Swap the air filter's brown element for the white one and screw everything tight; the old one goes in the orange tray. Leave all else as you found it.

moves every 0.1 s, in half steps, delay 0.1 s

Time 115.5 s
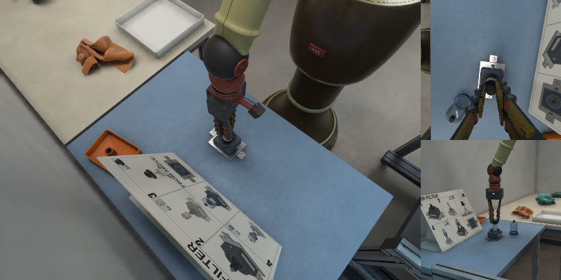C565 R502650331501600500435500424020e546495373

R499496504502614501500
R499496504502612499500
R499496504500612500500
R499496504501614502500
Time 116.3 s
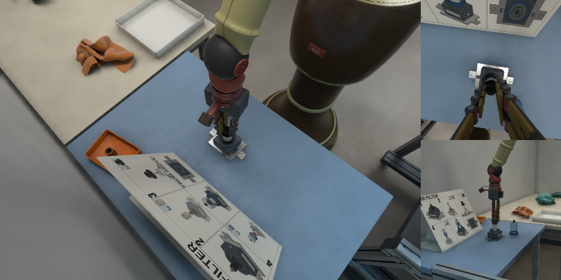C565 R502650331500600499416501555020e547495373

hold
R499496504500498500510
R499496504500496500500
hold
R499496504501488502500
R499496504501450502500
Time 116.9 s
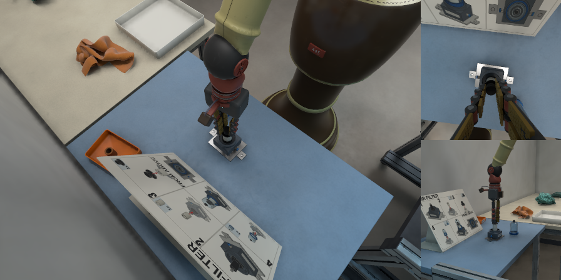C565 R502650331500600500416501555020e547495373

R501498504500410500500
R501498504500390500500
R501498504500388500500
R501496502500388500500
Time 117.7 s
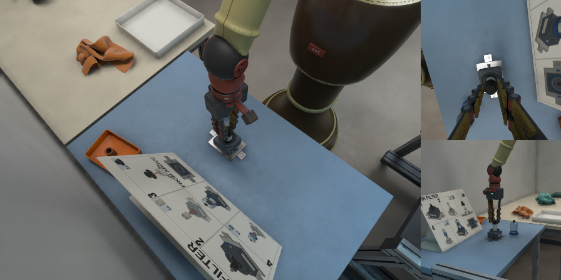C565 R502650331501600500429501429030e547495373

R501496502498386501500
R499496502500386500500
R499496502500386500500
R501498502500388500500
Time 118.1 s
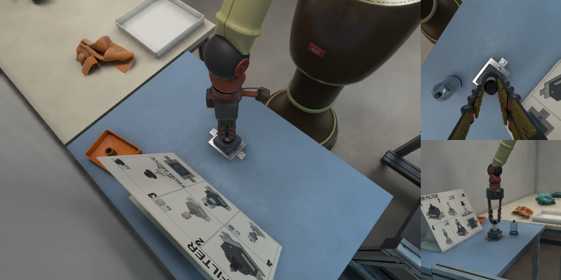C565 R502650331500600500504500400030e547495373

R501498502500388500500
R501496502500386500500
R501496502499386498500
R501496502499388498500
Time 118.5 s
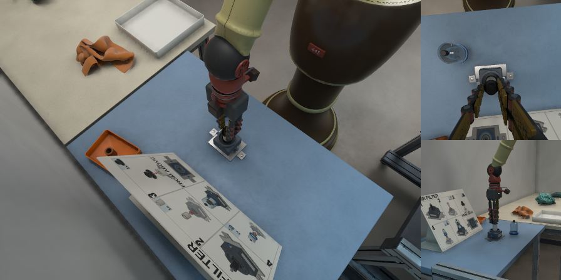C565 R502650331500600501576501435030e547495373

R499496504498388501500
R501496504498386501500
R501498504500386500500
R501498502500388500500
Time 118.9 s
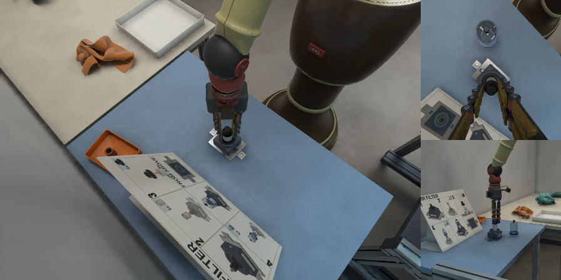C565 R502650331500600500599500512030e547495373

R501498502500388500500
R501496502498386501500
R501496504498386501500
R501496504500388500500
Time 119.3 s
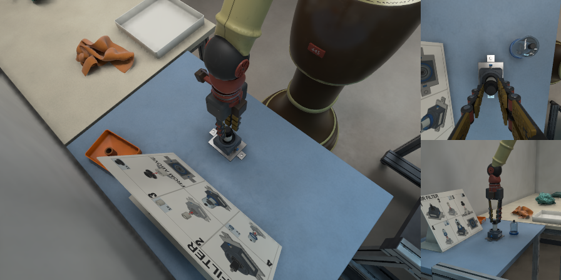C565 R502650331500600500559500581030e547495373

R501498502500388500470
R501498502500386500500
R501498504499394498500
R501496502499434498500
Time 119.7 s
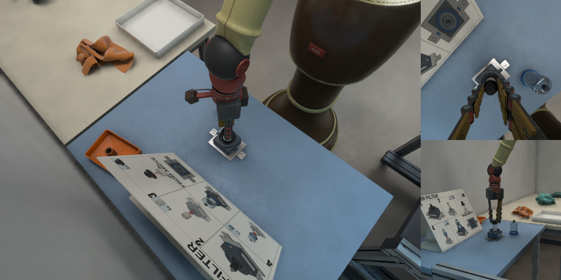C565 R502650331500600500481500598030e547496373

R501496502500484500500
R501496504500544500500
R499496504500588500500
R499496504500610500500
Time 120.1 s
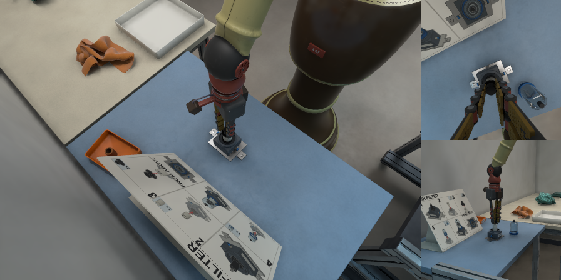C565 R502650331500600500465500594020e547496373

R499496504500614500500
R501496504500614500500
R501496504500614500500
R501496504502614499500
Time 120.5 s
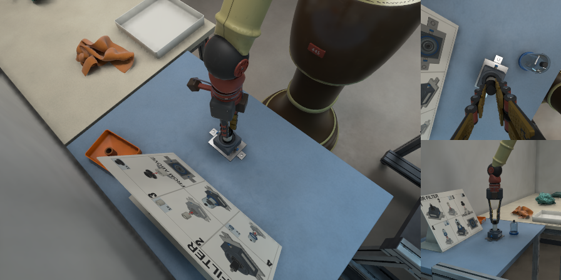C565 R502650331500600500544500590020e547496373

R501496504502612499500
R501496504502612499500
R501496504500614500500
R501496504500614500500
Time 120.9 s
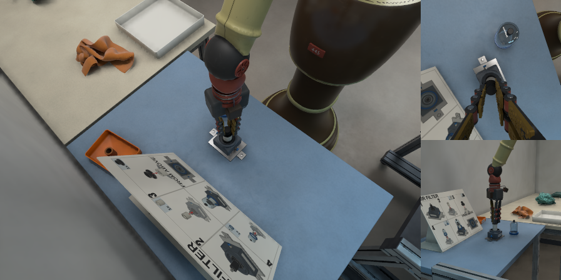C565 R502650331500600500596500529020e547496373

R501496504500614500500
R501496504500614500500
R501496504502614499500
R499496504502614499500
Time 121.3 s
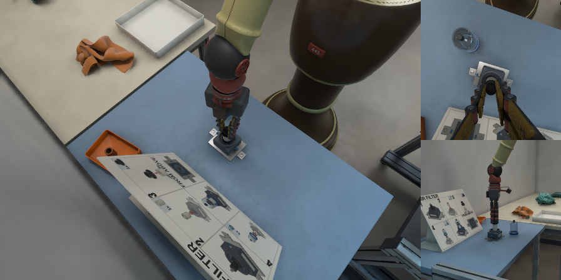C565 R502650331500600500586500449020e547496373

R499496504500614500500
R499496504500614500500
R499496504500612500500
R499496502500612500500
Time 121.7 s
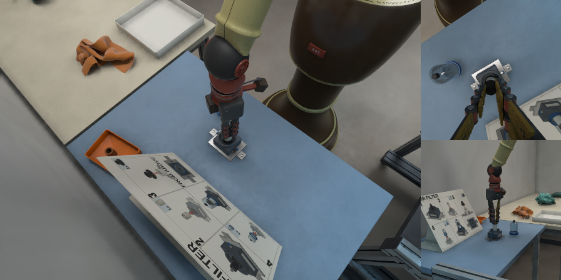C565 R502650331500600500521500402020e547496373

R499496502500614500500
R499496504500614500500
R499496504502614499500
R499496504502614499500
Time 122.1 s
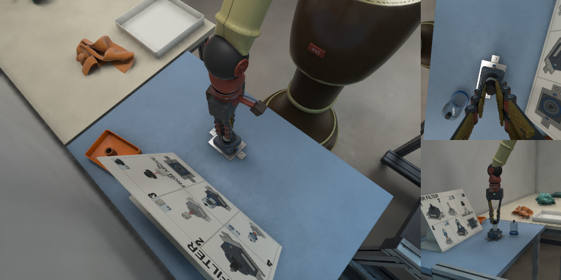C565 R502650331500600500442500418020e547496373

R499496504502614499500
R499496504500612500500
R499496504502612499500
R499496504502614499500
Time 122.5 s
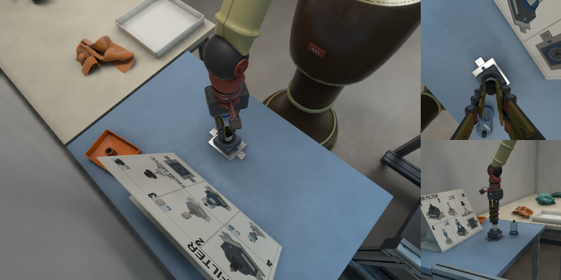C565 R502650331500600499401500487020e547496374

R499496504502606499500
R499496504501568502500
R499496504501526502500
hold
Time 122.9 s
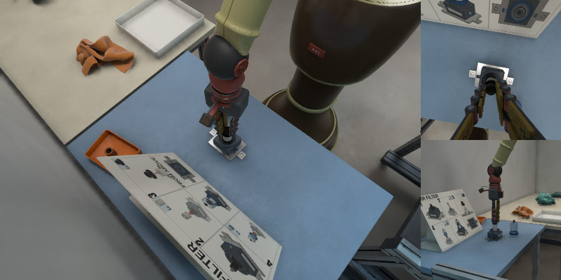C565 R502650331500600500416500554020e547496373

hold
R501496502500500500500
hold
hold
hold
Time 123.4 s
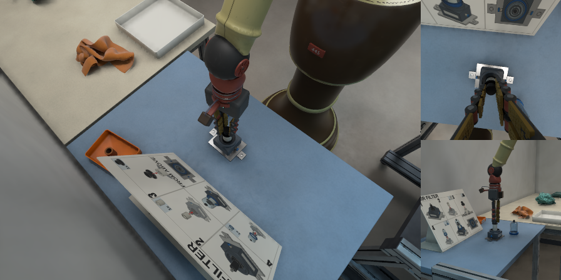C565 R502650331500600500417500556020e547496373

R499496504500498500510
R499496504500496500500
hold
R499496504500490500500
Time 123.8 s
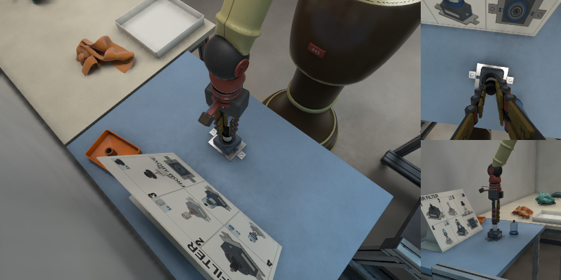C565 R502650331500600499416500554020e547496373

R499496504500456500500
R499496504500418500500
R501496502500400500500
R501498502500396500500
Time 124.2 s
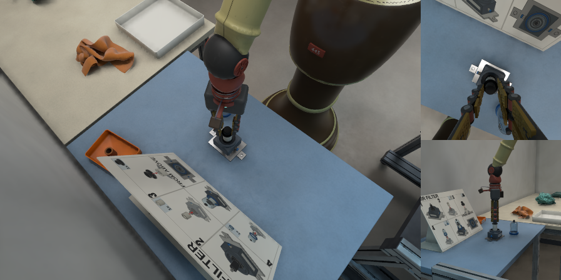C565 R501650331500600500402500518030e547496374

R501498502500396500500
R501496504500396500500
R501496504500396500500
R501496502500396500500
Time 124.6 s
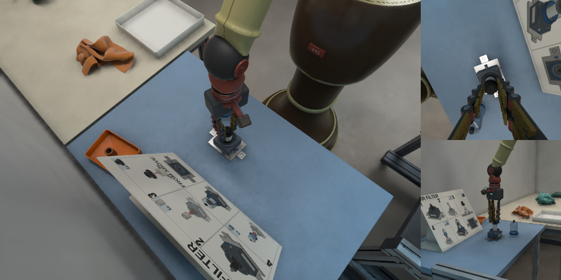C565 R502650331500600500416500445030e547496373

R501496502498398499500
R501496502498398499500
R501498504500396500500
R501498502500396500500
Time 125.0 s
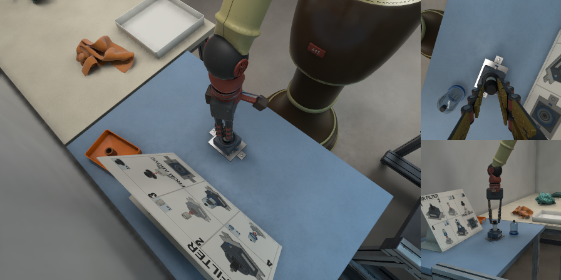C565 R502650331500600500476500403030e547496374

R501496502500396500500
R499496502500396500500
R499496504498396501500
R501498502498396501470
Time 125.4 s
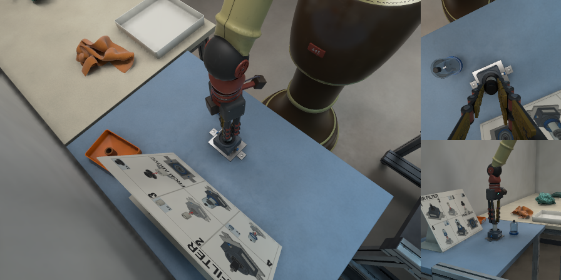C565 R502650331500600501550501413030e548496373

R501496502500396500500
R501496502500404500500
R501496502500440500500
R501498504500480500500
